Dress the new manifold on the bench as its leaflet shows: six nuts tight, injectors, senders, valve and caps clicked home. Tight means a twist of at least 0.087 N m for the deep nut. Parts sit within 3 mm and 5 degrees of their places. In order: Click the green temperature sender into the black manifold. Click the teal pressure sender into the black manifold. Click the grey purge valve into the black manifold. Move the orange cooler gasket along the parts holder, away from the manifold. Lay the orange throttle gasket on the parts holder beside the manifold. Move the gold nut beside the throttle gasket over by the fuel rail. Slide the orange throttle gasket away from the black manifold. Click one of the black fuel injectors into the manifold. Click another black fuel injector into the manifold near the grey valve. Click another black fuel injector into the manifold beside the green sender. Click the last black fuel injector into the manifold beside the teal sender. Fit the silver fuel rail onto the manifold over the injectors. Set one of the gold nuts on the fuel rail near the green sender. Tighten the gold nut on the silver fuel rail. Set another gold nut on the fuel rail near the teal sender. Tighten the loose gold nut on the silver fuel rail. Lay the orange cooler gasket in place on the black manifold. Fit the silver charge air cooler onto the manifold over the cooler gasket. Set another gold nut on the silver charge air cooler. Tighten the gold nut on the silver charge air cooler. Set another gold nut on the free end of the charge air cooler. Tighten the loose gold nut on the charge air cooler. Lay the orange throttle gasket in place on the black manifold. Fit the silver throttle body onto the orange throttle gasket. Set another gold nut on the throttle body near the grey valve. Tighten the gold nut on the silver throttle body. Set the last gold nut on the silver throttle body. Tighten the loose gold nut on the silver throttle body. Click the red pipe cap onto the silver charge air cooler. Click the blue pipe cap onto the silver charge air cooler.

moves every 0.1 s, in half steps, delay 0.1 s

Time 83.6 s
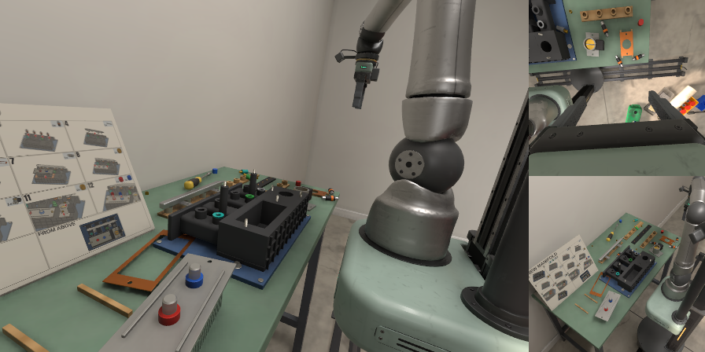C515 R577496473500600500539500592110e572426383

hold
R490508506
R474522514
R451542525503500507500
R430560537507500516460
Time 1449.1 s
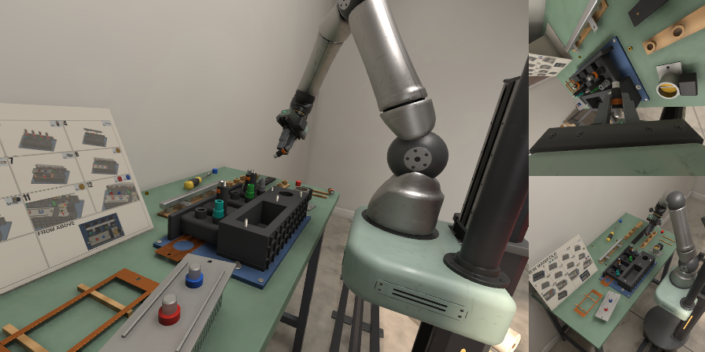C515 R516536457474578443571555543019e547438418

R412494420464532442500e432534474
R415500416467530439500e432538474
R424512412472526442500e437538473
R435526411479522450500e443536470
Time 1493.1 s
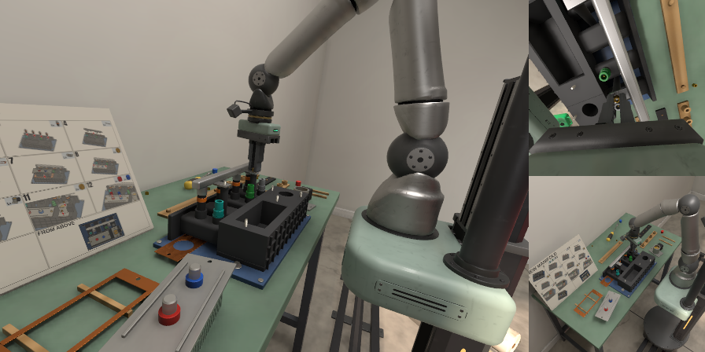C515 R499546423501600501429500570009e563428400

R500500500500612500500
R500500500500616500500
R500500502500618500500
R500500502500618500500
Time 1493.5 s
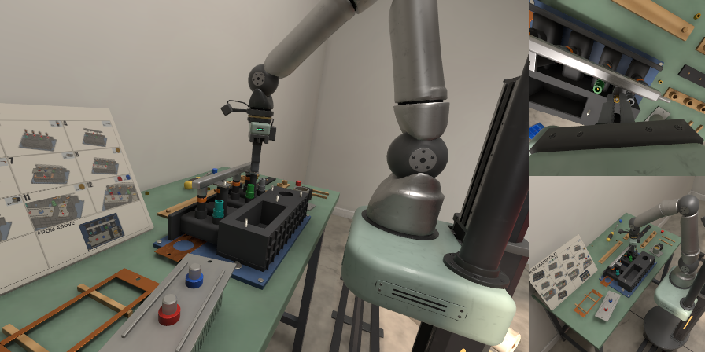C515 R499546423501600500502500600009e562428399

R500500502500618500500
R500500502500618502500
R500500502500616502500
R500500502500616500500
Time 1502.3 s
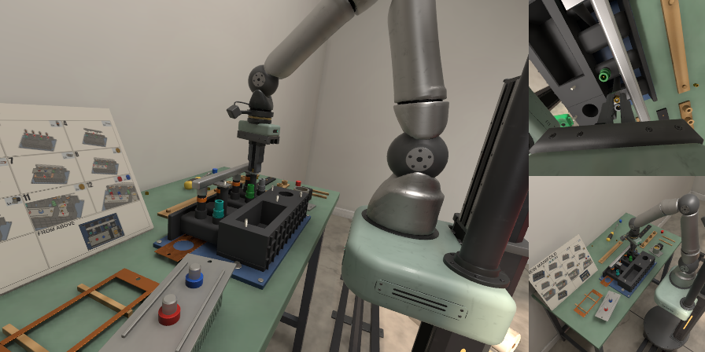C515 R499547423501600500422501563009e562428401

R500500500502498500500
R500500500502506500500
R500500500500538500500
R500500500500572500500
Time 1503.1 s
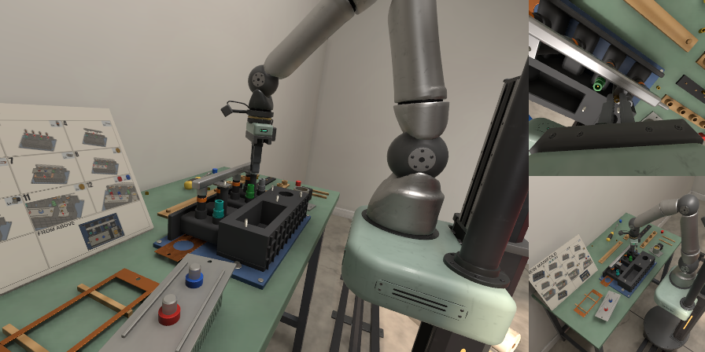C515 R499547423501600500486500599009e562428400

R500500502500610500500
R500500502500610500500
R500500502500612502500
R500500502500612502500
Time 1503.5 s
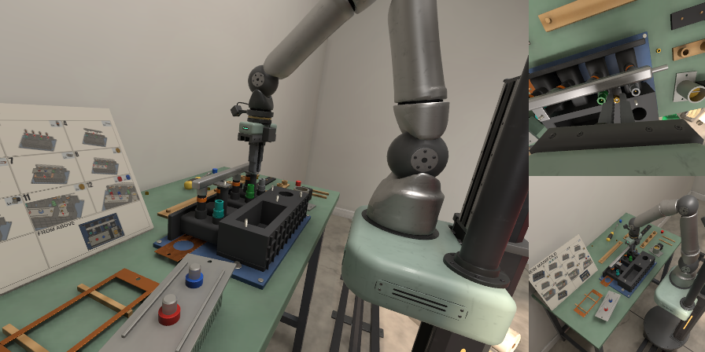C515 R499547422501600499565500576009e561428399

R499500504500612500500
R501500504500610500500
R501500504500610500500
R501500504500612500500
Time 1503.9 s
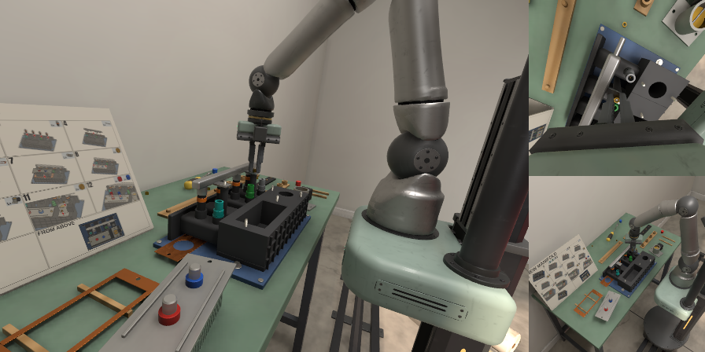C515 R499547422500600499600500503009e561428397

R501500502500612500500
R501500502500608500500
R501500502500594500500
R501500502500574500500e497502487
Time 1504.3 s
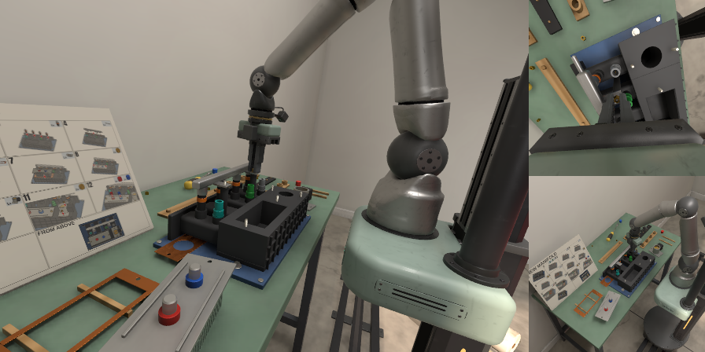C515 R498547422499600499571500430009e561428396

R501500502500544500500
hold
hold
R501500502502536500500
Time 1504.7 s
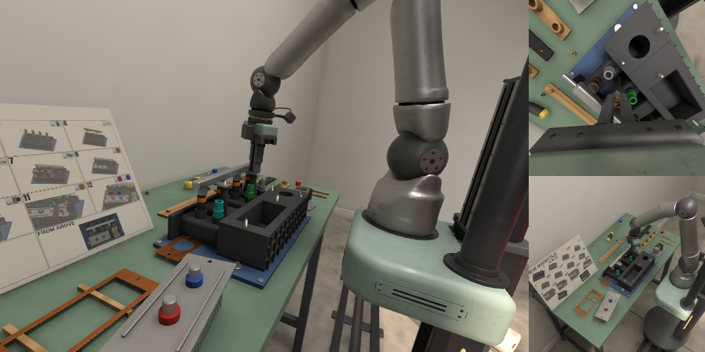C515 R499547423499600499550500413010e561428394

R500500502502564499500
R500500500500548500500
hold
hold
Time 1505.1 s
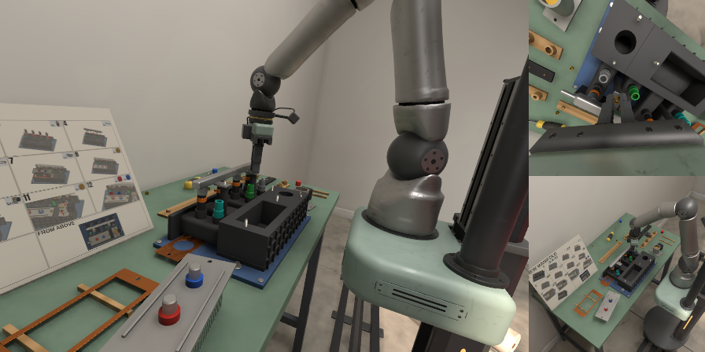C515 R499547423499600500520500402010e561428393

R500500502500500500510
R500500502500500500505
hold
hold
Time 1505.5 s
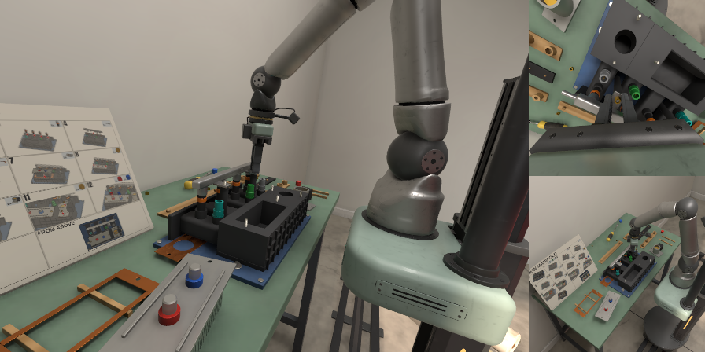C515 R499547423498600500520500402015e561428393

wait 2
R498480501
R490462506500496500500
R474460523500480500500
R458470539500462498503
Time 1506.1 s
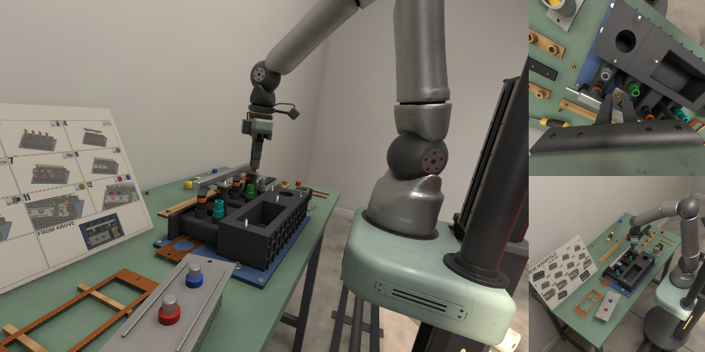C515 R498543423498600500521500402015e563428393

R451486552500440498500
R449500558502420500500
R453510559502412500500
R458516556500410500500
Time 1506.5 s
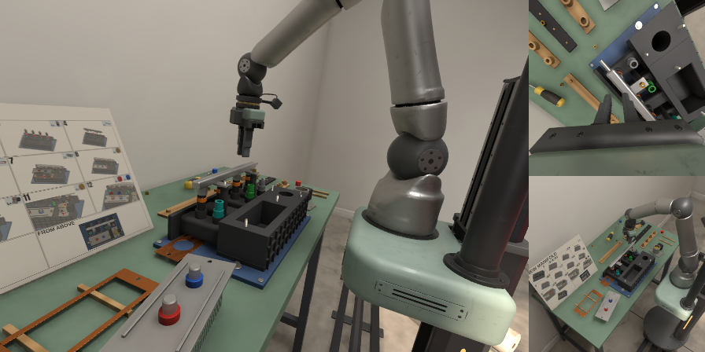C515 R488539434499600500561501420018e554430396

R461520553500410500500
R461524553502410500500
R463526551502412500500
R466530550500410500500
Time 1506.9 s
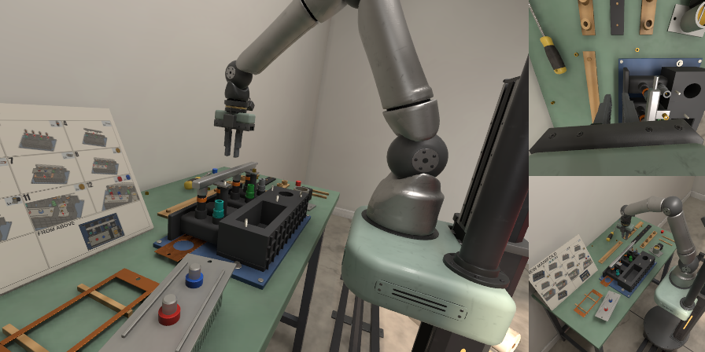C515 R479543446500600500597500476018e543436404

R466532548500410500500
R466532548500410500500
R467534546500410500500
R467538546502412500500
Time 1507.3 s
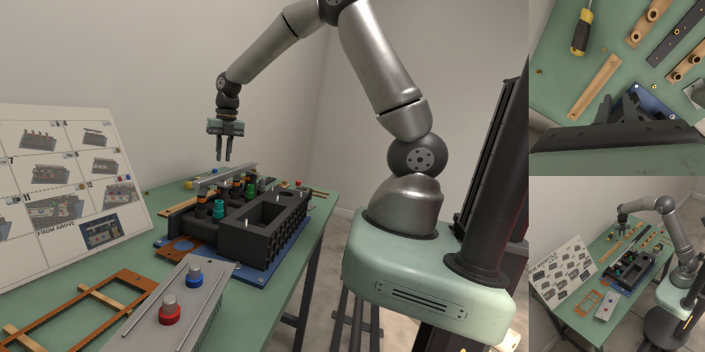C515 R471550457500600500590500543018e535443415

R465542545501412502500
R465544543500412502500
R468548542500416500500
R471552536500424500500
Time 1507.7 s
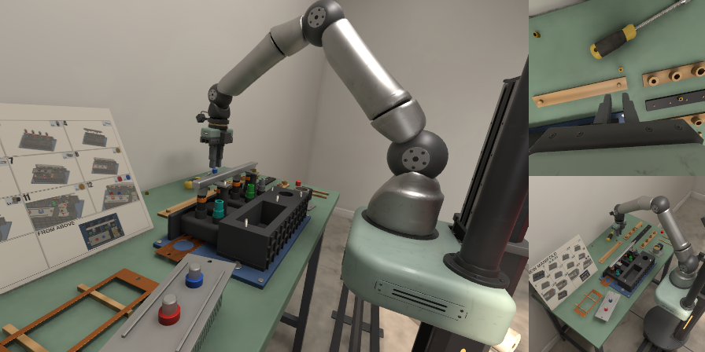C515 R464559467500600500544500590018e530452427

R480550526500448500500
R488542516502474500500
R495524505502490500500
hold
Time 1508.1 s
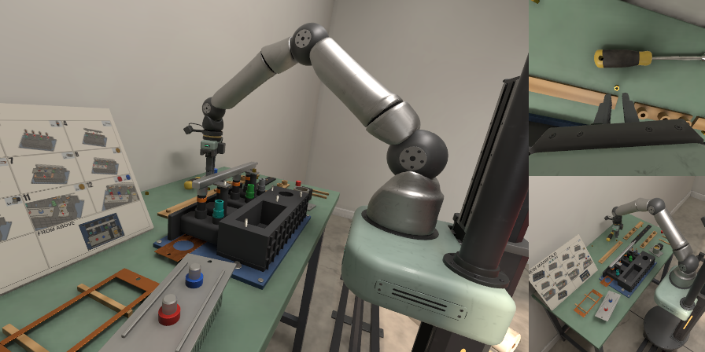C515 R459570473501600500505500600018e525462435

R500500500500500502500
hold
hold
R500512500500498500500
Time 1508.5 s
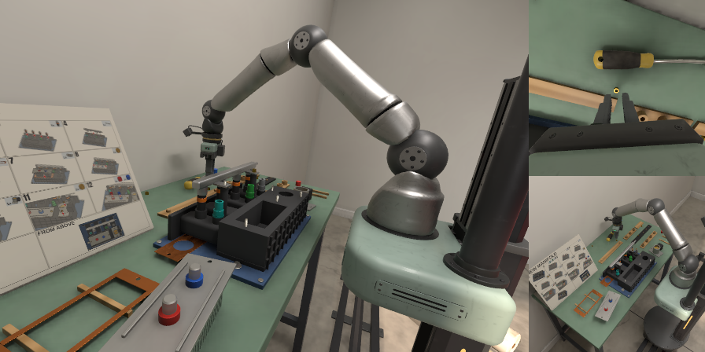C515 R459571473500600500504500600018e525462436

R500526500500494500500
R498534500
R499534498500496500500
R500530500
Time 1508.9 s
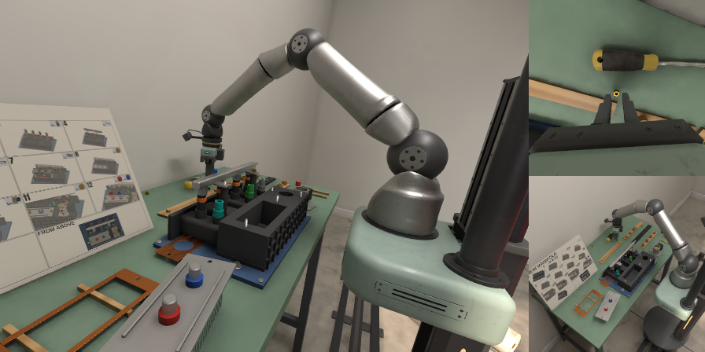C515 R459575473500600500501500600018e524465437

R502526500
R500514500
hold
hold
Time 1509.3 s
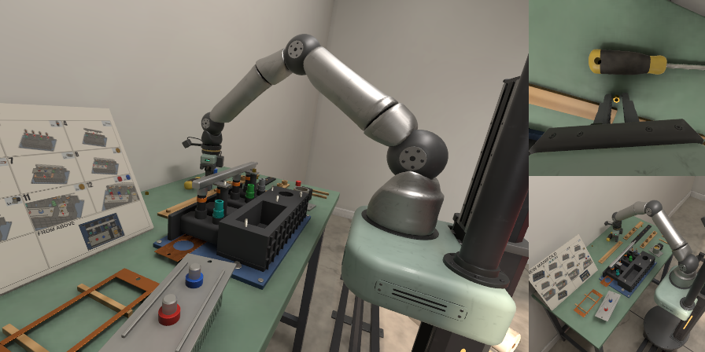C515 R459581473500600500500500600018e522467438

R500500500500500500482
hold
hold
hold
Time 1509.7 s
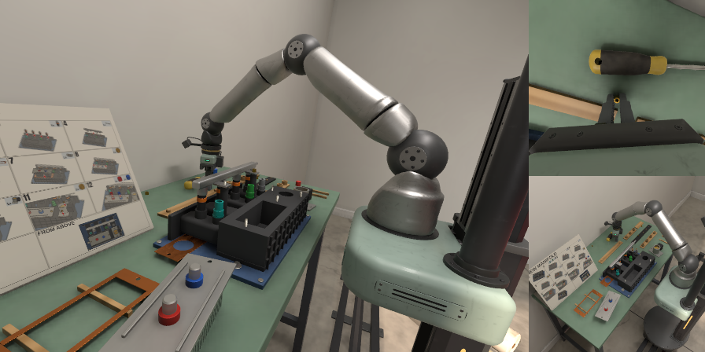C515 R459581472500600500500500600009e522467438

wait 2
R501478496500498500500
R503456488500492500500
R509440469500472500500
R515440452500450498500
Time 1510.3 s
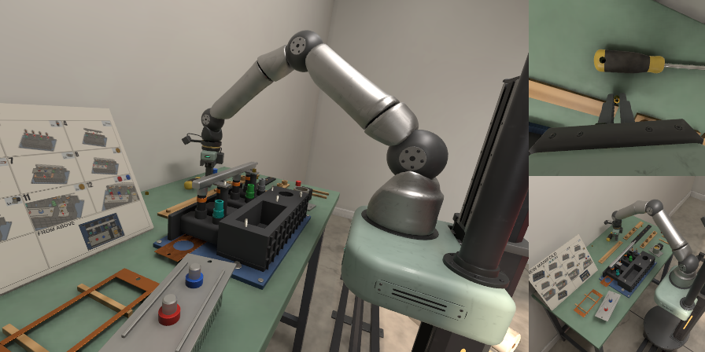C515 R459576471500600500497500600009e524464436

R516442440500432498500
R515448434500420500500
R514452433500414500500
R512454433500412500500
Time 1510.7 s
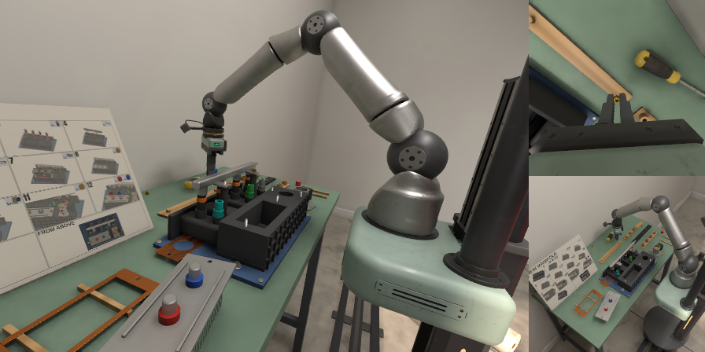C515 R462563459500600500451500587009e532453432

R510458432500414500500
R508460430500414500500
R504462429500414500500
R502464429500414498500
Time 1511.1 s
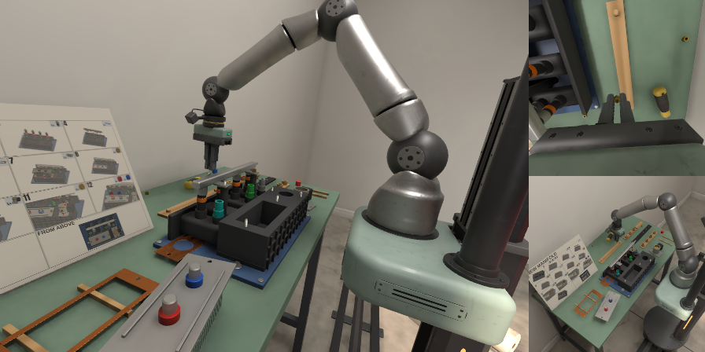C515 R465554444499600501408499538009e539446428

R505466425500414498500
R506466423498414500500
R506470421498414500500
R508472420500414500500
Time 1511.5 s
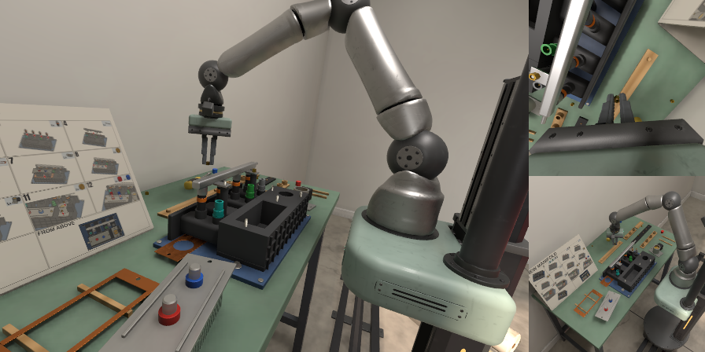C515 R466546428500600500404500473009e544441425

R513474417500414500500
R518476416500414500500
R527482412500414500500
R535486410500418500500
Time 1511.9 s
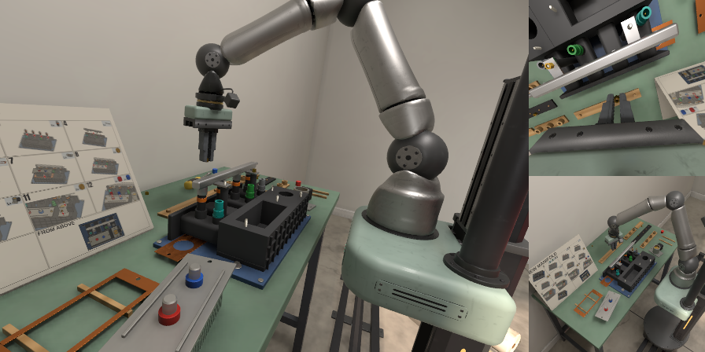C515 R468540409499600501440500420009e547438421

R549494415500432498500
R556506427500450498500
R553518451498470500500
R541522475498488500500
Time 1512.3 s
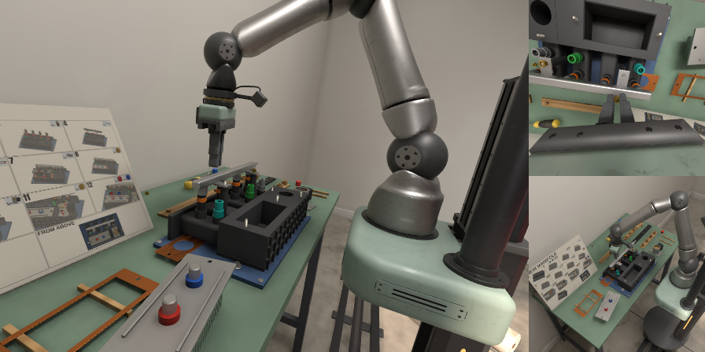C515 R478539391499600501488501401009e552435417

R520516492
hold
hold
hold
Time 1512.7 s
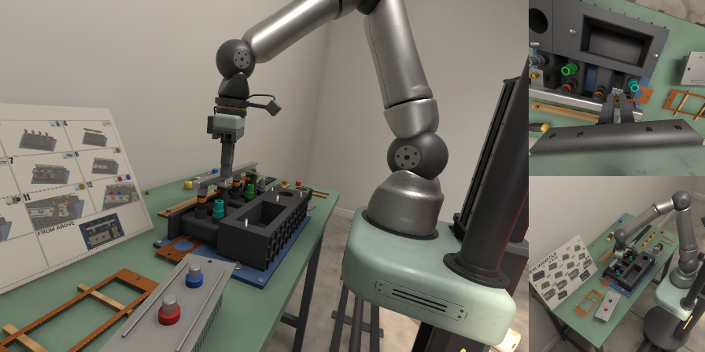C515 R484542388500600500494500400009e554434415

R500508500
R498514500501500502500
R498516500
R500514498
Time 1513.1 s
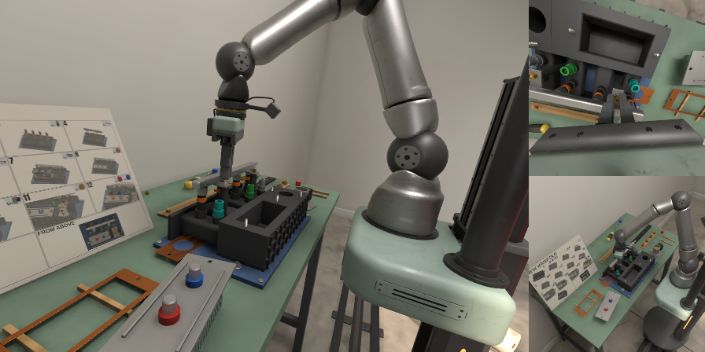C515 R483544388499600501494501400009e553434416

R500510500
hold
hold
R500502500500538500500
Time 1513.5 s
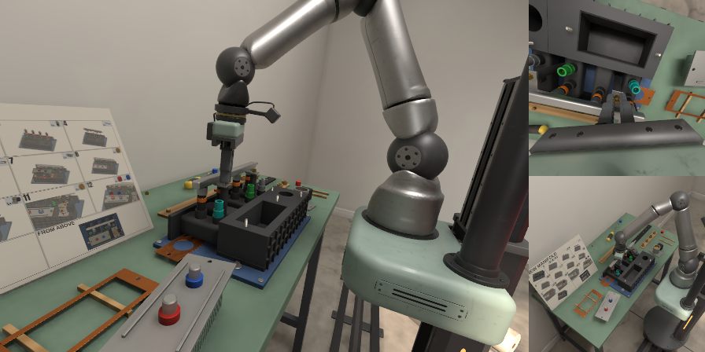C515 R484546388499600501494501400009e552434416

R500502500500580500500
R500502500500602500500
R498502500500610502500
R498502500500614502500
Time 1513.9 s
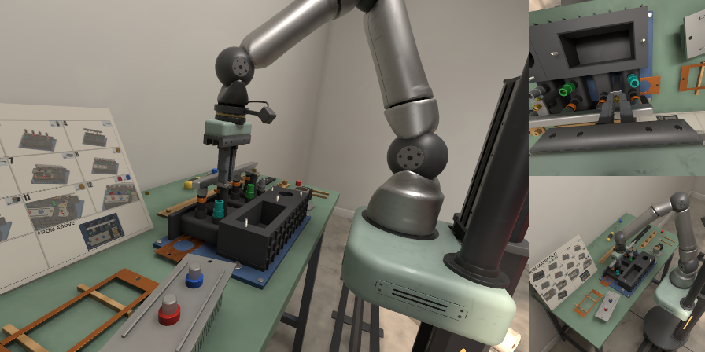C515 R484546388499600501447501415009e553433411

R498502500500614500500
R498502500500616500500
R498502500500616500500
R498502500500614500500
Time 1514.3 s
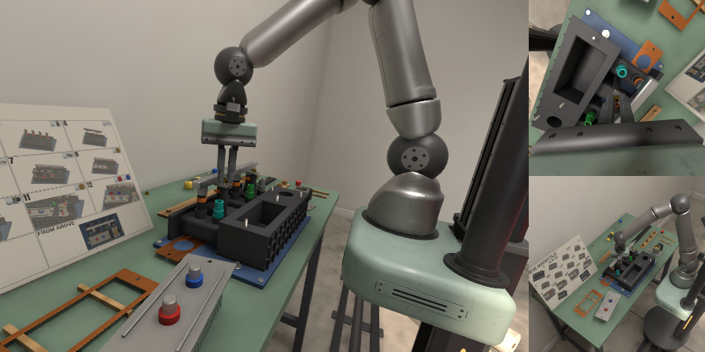C515 R484546388500600501401500486009e553432405

R498502500500614500500
R498502500500616500500
R498502500502616500500
R498502500502614500500
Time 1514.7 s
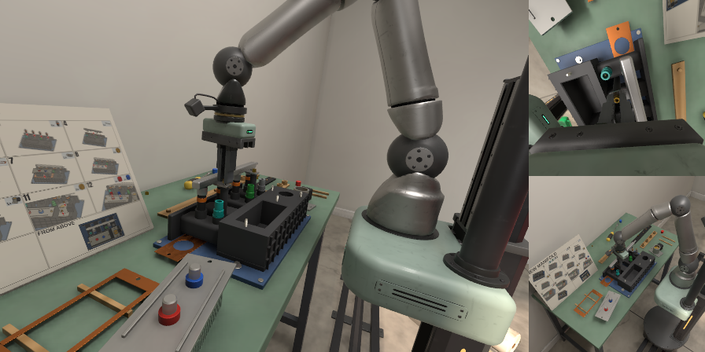C515 R484546388501600501426500567009e553431401

R498502500500614502500
R498502501500616502500
R498502501500616500500
R498502501500614500500
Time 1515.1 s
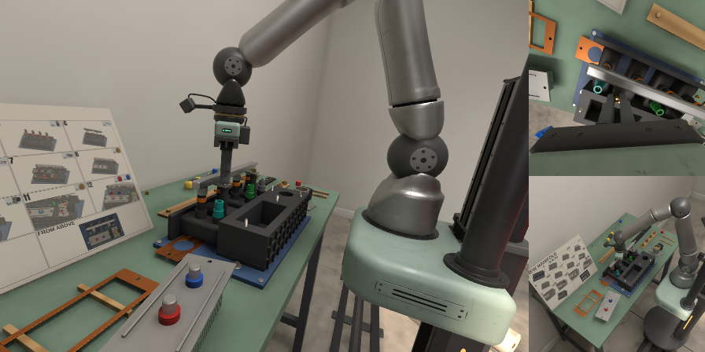C515 R484546388501600500503500600009e553431397

R498502501500614502500
R498502501500616502500
R498502501500616500500
R498502501502616500500
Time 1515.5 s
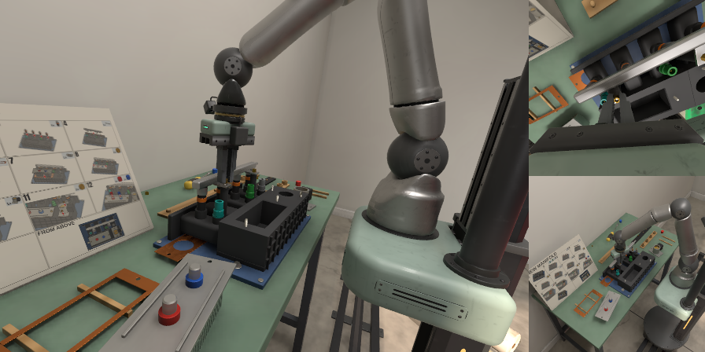C515 R484546388501600499579500562009e554431394

R498502501502616500500
R498502501500614502500
R500502502500614502500
R500502502502616500500
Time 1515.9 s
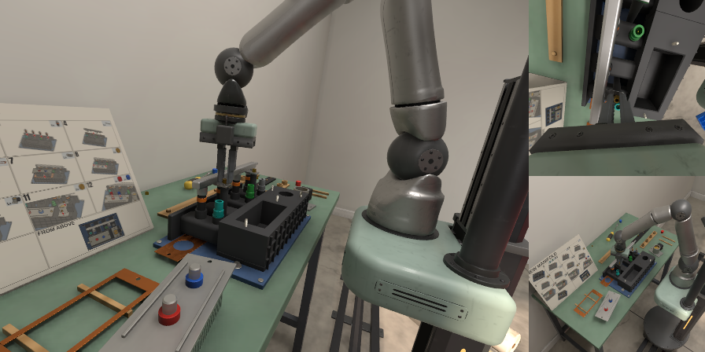C515 R484546388500600499598500479009e554430391

R500502502502612500500
R500502500500598500500
R500502500500576500510
R500502502502542500506
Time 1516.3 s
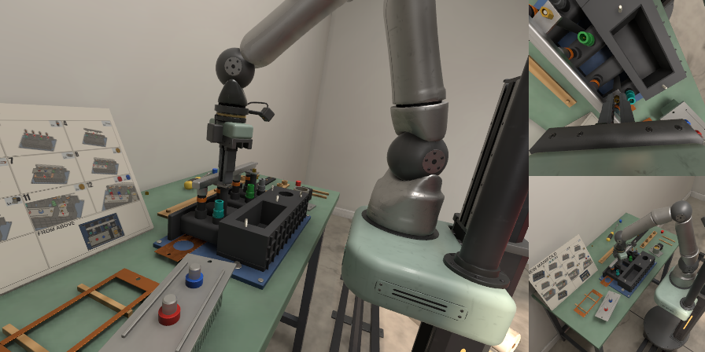C515 R484546388499600500552500414009e554430388

hold
R500500500500502500500
R500500498500494500500
R500500500500462500500
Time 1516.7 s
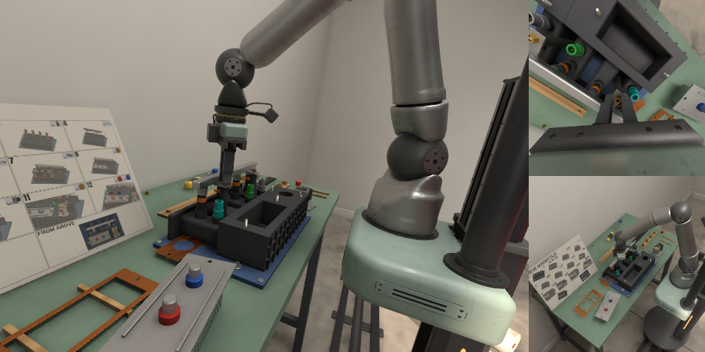C515 R484546388499600500534501406015e554430387

R500500500500426500500
R500500500500404500500
R498500500500394500500
R498500500500390500500e497500522
